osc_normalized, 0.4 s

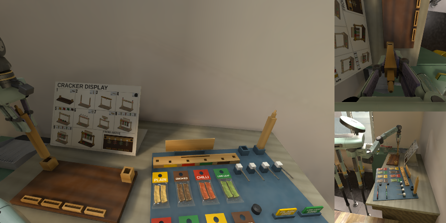R 723 369 232, -1 -1 -100, -94 35 1, 20. Base. Head -11 29. Camera 245 -17 504, 85 -17 -49, -19 -98 0

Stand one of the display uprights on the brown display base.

[0.000, 0.005, -0.038, -0.001, -0.005, 0.008, 0.84, 0.000, 0.000, 0.000, 0.000, 0.000]
